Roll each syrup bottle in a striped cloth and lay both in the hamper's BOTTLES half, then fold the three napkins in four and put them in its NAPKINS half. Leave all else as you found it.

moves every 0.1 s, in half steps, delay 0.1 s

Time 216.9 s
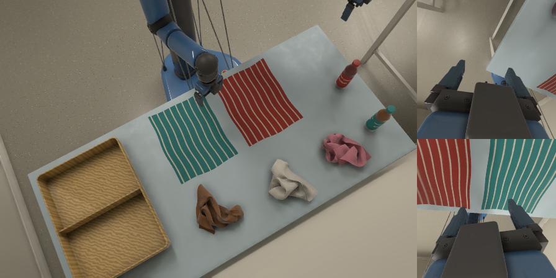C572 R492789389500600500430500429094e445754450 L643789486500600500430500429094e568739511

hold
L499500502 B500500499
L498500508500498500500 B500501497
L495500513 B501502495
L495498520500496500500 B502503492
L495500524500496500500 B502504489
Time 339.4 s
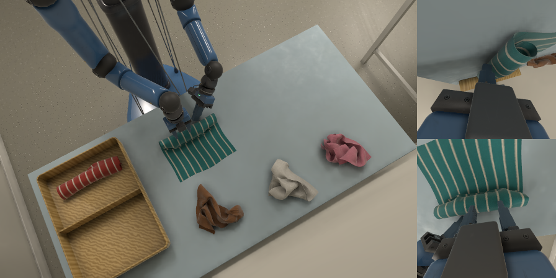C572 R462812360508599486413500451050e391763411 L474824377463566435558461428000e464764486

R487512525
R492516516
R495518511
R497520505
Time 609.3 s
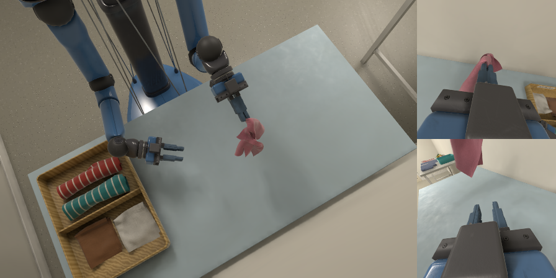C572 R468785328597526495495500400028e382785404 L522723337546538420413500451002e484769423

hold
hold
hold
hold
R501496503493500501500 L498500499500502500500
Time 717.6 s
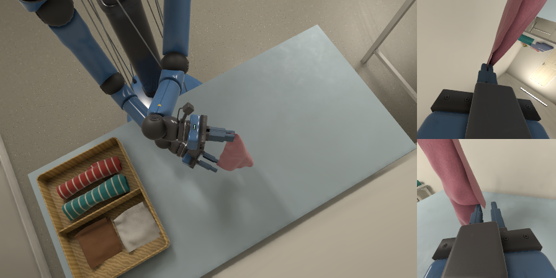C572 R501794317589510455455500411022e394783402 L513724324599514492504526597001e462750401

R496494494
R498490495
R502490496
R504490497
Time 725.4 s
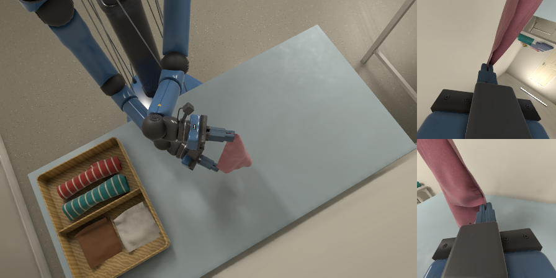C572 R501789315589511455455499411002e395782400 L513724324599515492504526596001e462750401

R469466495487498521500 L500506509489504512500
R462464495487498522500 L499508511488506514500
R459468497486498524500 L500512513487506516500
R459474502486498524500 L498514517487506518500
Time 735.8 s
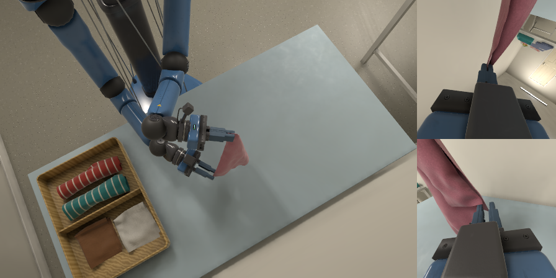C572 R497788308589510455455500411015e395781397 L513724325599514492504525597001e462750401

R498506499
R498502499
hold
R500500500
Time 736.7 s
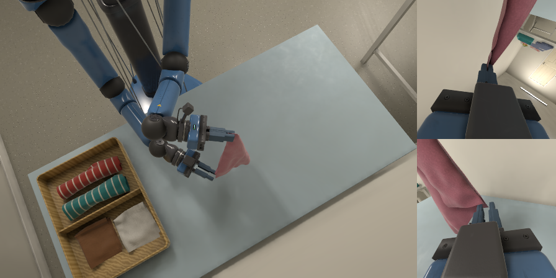C572 R497789308589510455455500411015e395781397 L513724325599514492504525597001e462750401

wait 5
R498502504
R496504509
R495508513
R495510515
R494510517
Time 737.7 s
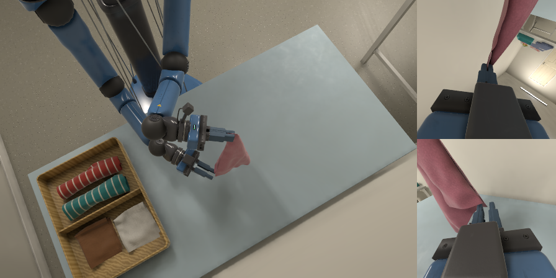C572 R496791310589510455455500411015e393782399 L513724325599514492504525597001e462750401

R494510521500500500503
R495506529
R495504533500500500504
R496504538
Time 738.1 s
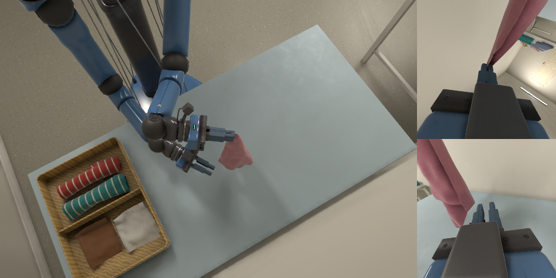C572 R495792314589510455455500411015e392783402 L513724325599514492504525597001e462750401

R499504542
R499502538
R499502529
R499500515
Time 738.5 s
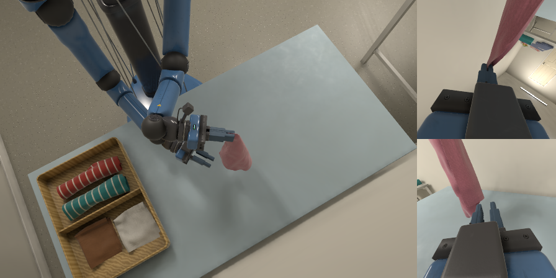C572 R494794323589511455455500411019e388785408 L513724325599514492504525597001e462750401

hold
hold
hold
hold
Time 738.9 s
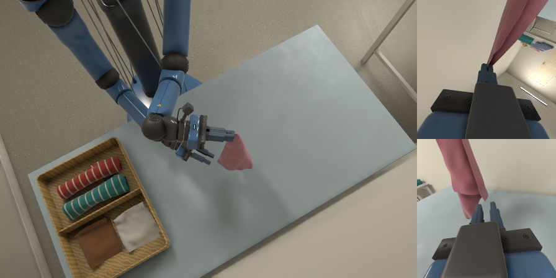C572 R494794325589510455455500411019e387785409 L513724325599514492504525597001e462750401

hold
hold
hold
hold
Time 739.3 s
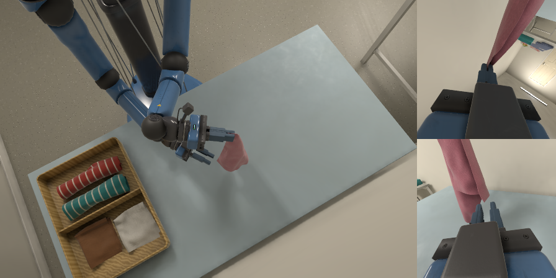C572 R494794325589510455455500411019e387785409 L513724325599514492504525597001e462750401

hold
hold
hold
hold
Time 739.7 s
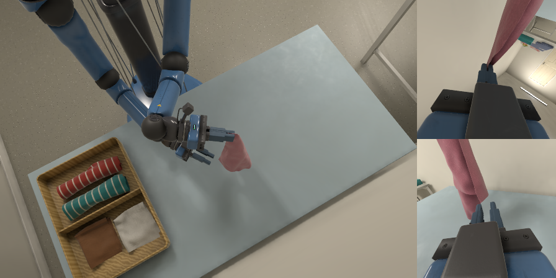C572 R494794325589510455455500411019e387785409 L513724325599514492504525597001e462750401

hold
hold
hold
hold
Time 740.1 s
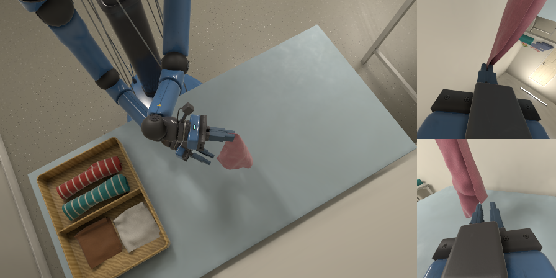C572 R494794325589510455455500411019e387785409 L513724325599514492504525597001e462750401

hold
hold
hold
hold
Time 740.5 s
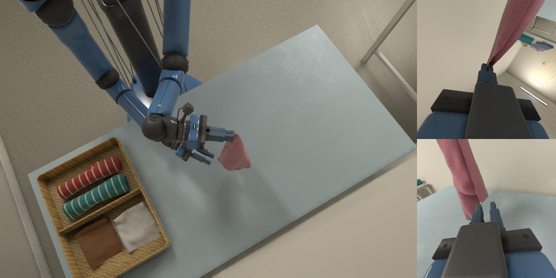C572 R494794325589510455455500411019e387785409 L513724325599514492504525597001e462750401

hold
hold
hold
hold
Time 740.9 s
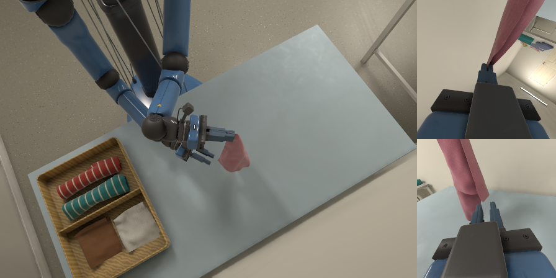C572 R494794325589510455455500411019e387785409 L513724325599514492504525597001e462750401

hold
hold
hold
hold
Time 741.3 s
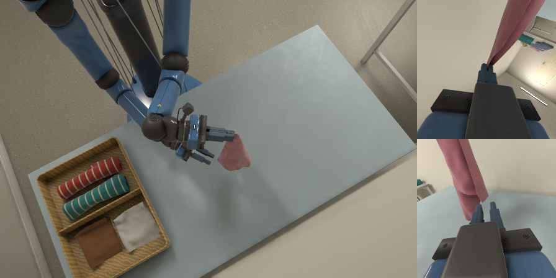C572 R494794325589510455455500411019e387785409 L513724325599514492504525597001e462750401

hold
hold
hold
hold
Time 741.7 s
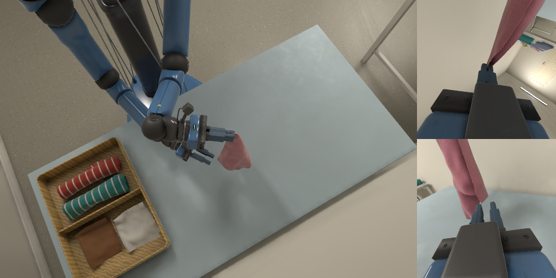C572 R494794325589510455455500411019e387785409 L513724325599514492504525597001e462750401

hold
hold
hold
hold
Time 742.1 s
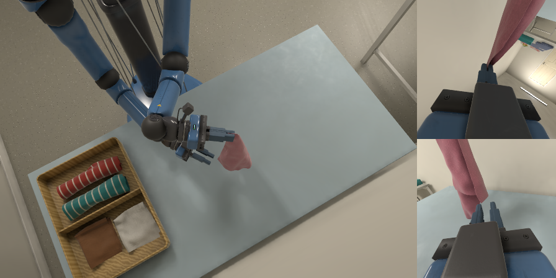C572 R494794325589510455455500411019e387785409 L513724325599514492504525597001e462750401

hold
hold
hold
hold
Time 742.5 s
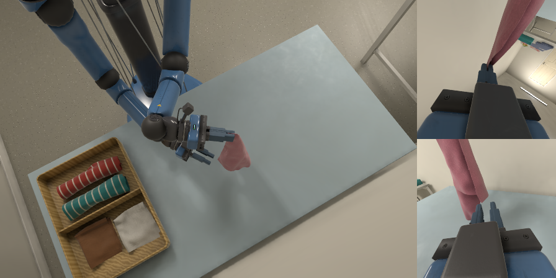C572 R494794325589510455455500411019e387785409 L513724325599514492504525597001e462750401

hold
hold
R503496504
R506494505
R508492506
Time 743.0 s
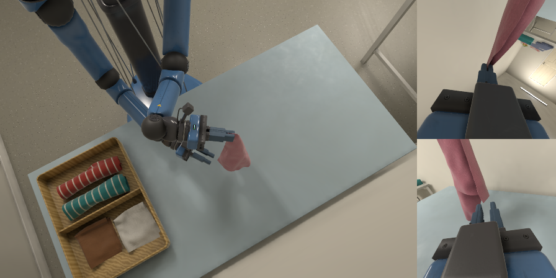C572 R495793325589510455455500411019e387785409 L513724325599514492504525597001e462750401

R508490506
R510492507
R510494507
R510496503
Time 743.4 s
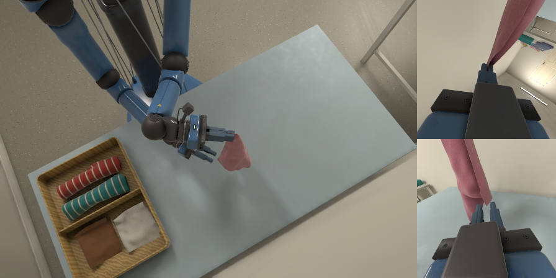C572 R497792326589510455455500411019e388785409 L513724325599514492504525597001e462750401

R512498499
R516500495
R515502492
R513500491
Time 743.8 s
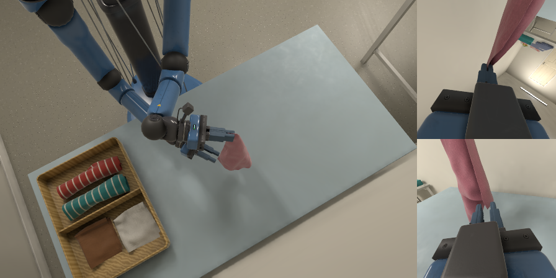C572 R500791326589510455455500411019e389785408 L513724325599514492504525597001e462750401

R510500494
hold
hold
R500500500
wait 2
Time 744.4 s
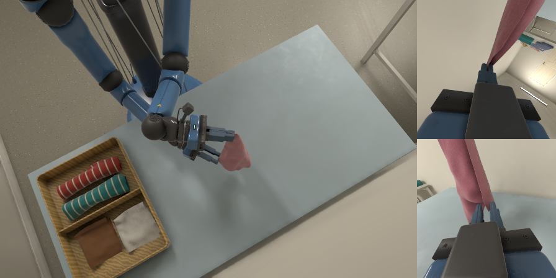C572 R501792325589510455455500411019e391784406 L513724325599514492504525597001e462750401

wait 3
R498500499
R498502495
R497502492
R499502493
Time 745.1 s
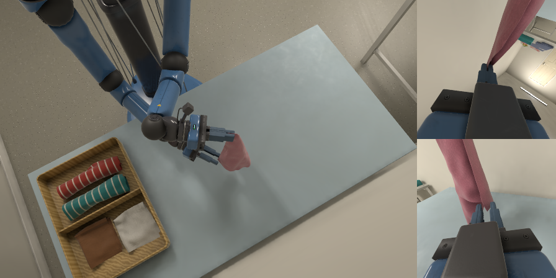C572 R501792323589510455455500411019e392784406 L513724325599514492504525597001e462750401

R500502496
hold
R500500500
R503500499500500500495
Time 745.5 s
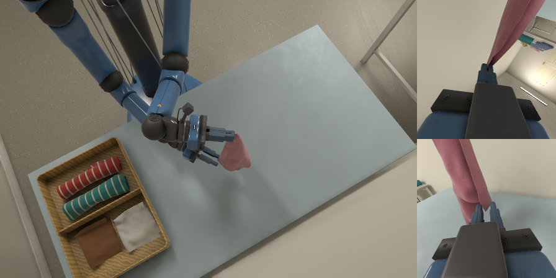C572 R501792323589510455455500411019e392784405 L513724325599514492504525597001e462750401

hold
hold
hold
R499500502500500500495
